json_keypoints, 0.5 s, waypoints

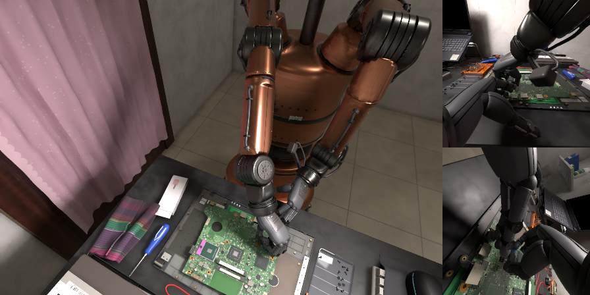R 652 108 12, 30 -10 -95, 32 95 0, 4, tips 14 24 90, 16 44 91, 5 36 62, -8 34 55. L 552 73 33, 35 -71 -61, -92 -38 -10, 81, tips 13 10 103, 18 -89 104, 3 -90 105, -11 -90 102. Camera 908 97 629, -61 -29 -74, -43 90 0
{"right": {"points": [616.5, 119.6, 125.6, 648.2, 96.9, 11.6, 655.6, 119.2, 11.6], "thumb": [14.4, 23.9, 90.0], "index": [16.0, 43.7, 90.7], "middle": [5.4, 36.4, 62.2], "ring": [-8.4, 34.0, 55.4]}, "left": {"points": [509.7, 157.9, 106.8, 505.7, 54.1, 28.5, 598.4, 92.0, 38.1], "thumb": [12.6, 10.4, 103.3], "index": [17.8, -89.0, 104.3], "middle": [3.4, -89.7, 105.2], "ring": [-10.7, -90.0, 101.7]}}

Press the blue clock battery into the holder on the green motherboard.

{"right": {"points": [617.3, 120.7, 114.4, 648.9, 98.8, 0.2, 655.6, 118.3, 0.2], "thumb": [14.4, 31.8, 90.5], "index": [15.7, 41.7, 91.0], "middle": [5.4, 36.5, 61.7], "ring": [-8.4, 34.0, 55.5]}, "left": {"points": [510.6, 159.6, 99.6, 504.7, 54.6, 23.1, 597.3, 93.4, 28.7], "thumb": [12.6, 10.3, 103.3], "middle": [3.3, -89.5, 105.3], "ring": [-19.3, -86.4, 103.0]}}
